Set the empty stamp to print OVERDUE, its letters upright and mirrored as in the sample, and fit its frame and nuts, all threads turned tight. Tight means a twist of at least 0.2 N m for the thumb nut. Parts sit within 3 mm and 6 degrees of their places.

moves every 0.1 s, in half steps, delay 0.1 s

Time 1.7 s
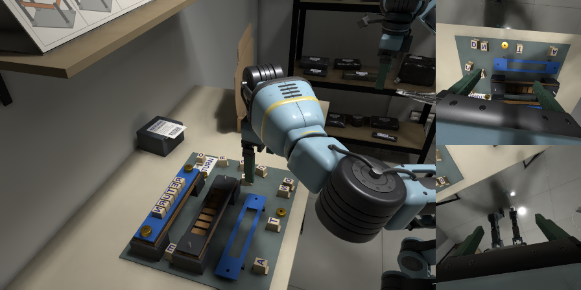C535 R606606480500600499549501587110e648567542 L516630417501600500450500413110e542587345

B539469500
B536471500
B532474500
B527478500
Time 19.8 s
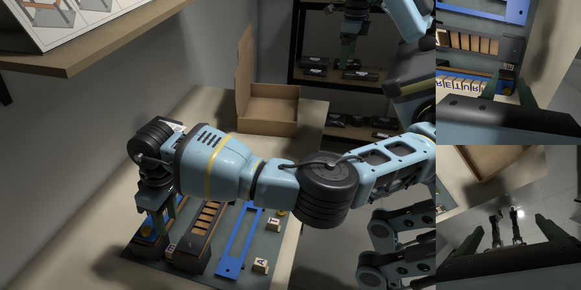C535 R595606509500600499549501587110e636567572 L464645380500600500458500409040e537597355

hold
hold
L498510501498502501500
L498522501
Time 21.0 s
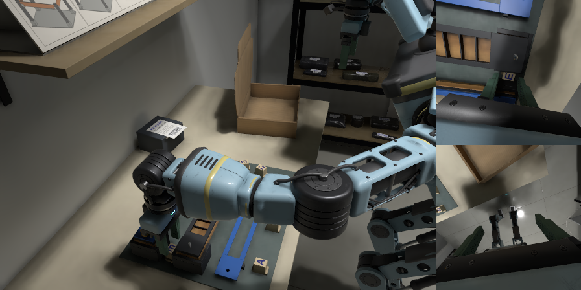C535 R595606509500600499549501587110e636567572 L464664380500600499457500410040e536604355

L498528501
L500516500
hold
L500500500501500502482
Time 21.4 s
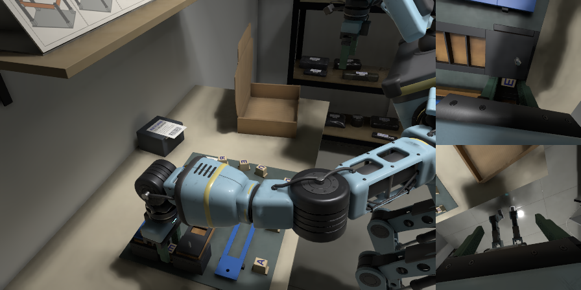C535 R595606509500600499549501587110e636567572 L464668380500600499457500410040e536605355

hold
hold
hold
L500498500
L500482500
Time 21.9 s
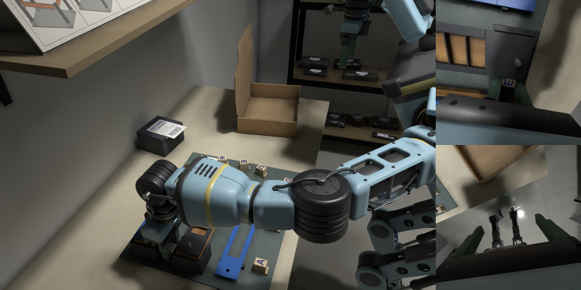C535 R595606509500600499549501587110e636567572 L464668380500600500457499410026e536605354

L500460500e498478501
L502430499
L502408501500504500500
L508414508499514498500
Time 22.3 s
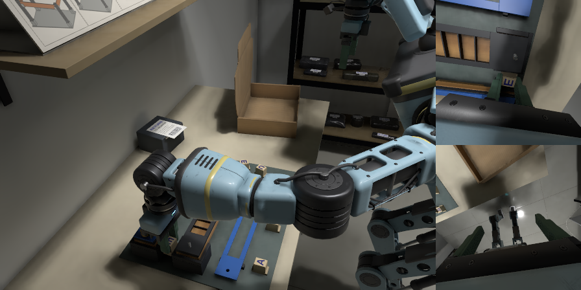C535 R595606509500600499549501587110e636567572 L464659380499600500457499410026e537601354

L517434518499528498500
L530464534500548500500
L538488544500566500500
Re500502500 L544500550500578500500e509498485
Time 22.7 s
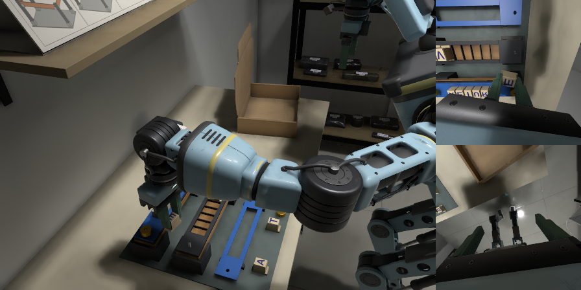C535 R595606509500600499549501587110e636567572 L469645386499600500433499426026e538598352

L547502554499582498500e508496490
L548500556499584498500e506500492
L547500554500584500500e503500495
L547500552500580500500e501500498
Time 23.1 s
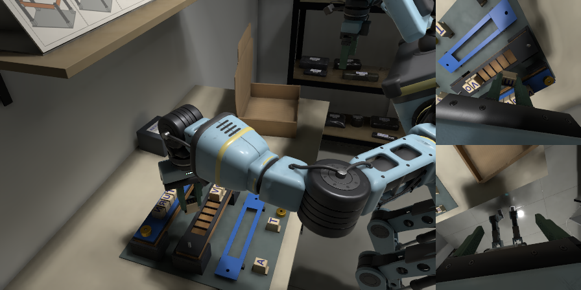C535 R595606509500600499549501587110e636567571 L479645397500600500402500480026e540597350

L544500548500574500500e499498502
L533502539499558498500
L521504525499538498500
L511518511500520500500
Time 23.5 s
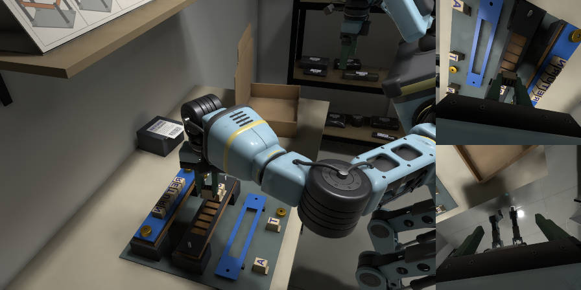C535 R595606509500600499549501587110e636567572 L487645407500600499404500529026e539597351

L503532503
L500534500
L500528500502500499500
hold
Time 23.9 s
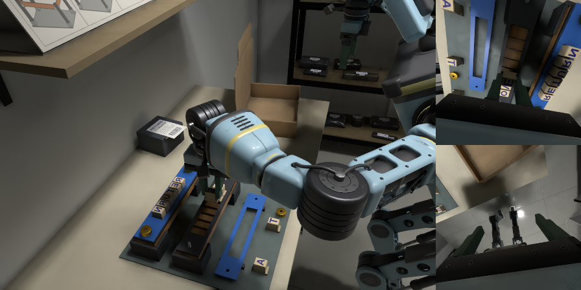C535 R595606509500600499549501587110e636567571 L488651408500600500406500535026e539599350

L500504500
hold
L500500500
hold
L501502502
L501504504
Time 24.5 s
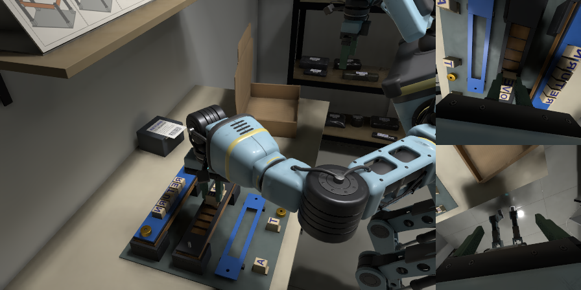C535 R595606509500600499549501587110e636567572 L488652408500600500406500535026e539600350

L501510504
L501514502
L500514500
L500512500
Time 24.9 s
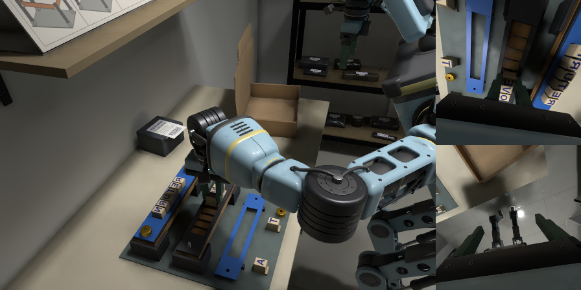C535 R595606509500600499549501587110e636567572 L489655409500600500406500535026e539600350

L500508500
hold
hold
L499502498500500500510
hold
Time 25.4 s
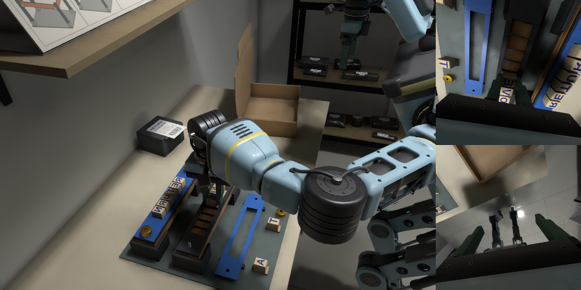C535 R595606509500600499549501587110e636567572 L489656409500600500406500535026e539601350

hold
hold
L501490502
L501472502
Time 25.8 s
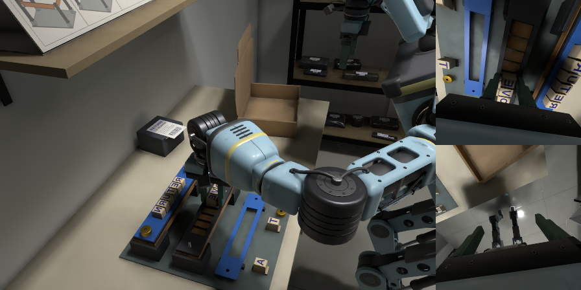C535 R595606509500600499549501587110e636567572 L489656408500600500406500535036e539601350

L500462500
L500466500
L501478512500498500504
L504490532500494500500
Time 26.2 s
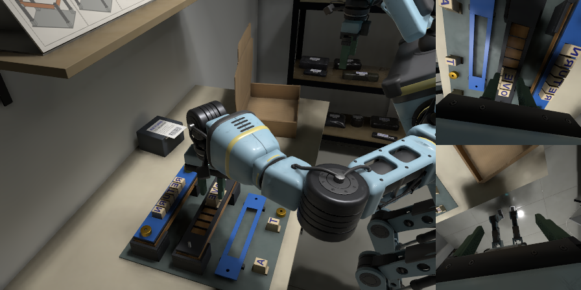C535 R595606509500600499549501587110e636567571 L489649409500600500406500535036e539599351

Re500500500 L506498562500488500500e477486539
L511500596498482501500
L513498621498478501500
L515500628500476500500
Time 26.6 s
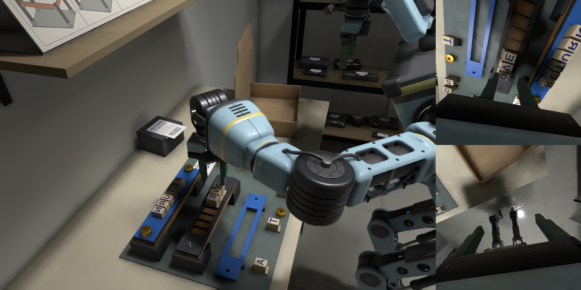C535 R595606509500600499549501587110e636567571 L490648425500600500403500524040e532596364

L516506630502474499500e468492599
L514514631502474499500e475492608
L512530615500478500500
L511556588500484500500
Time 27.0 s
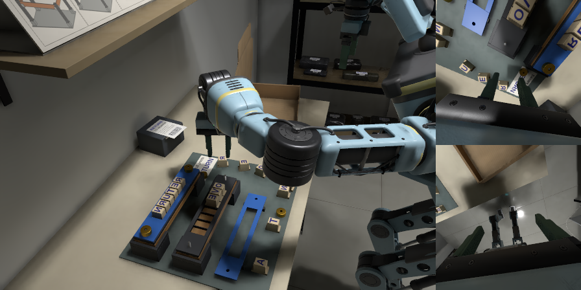C535 R595606509500600499549501587110e636567571 L494650454500600500400500505040e526596387

L506562554501490502500
L502544522
L500522506502498499500
hold
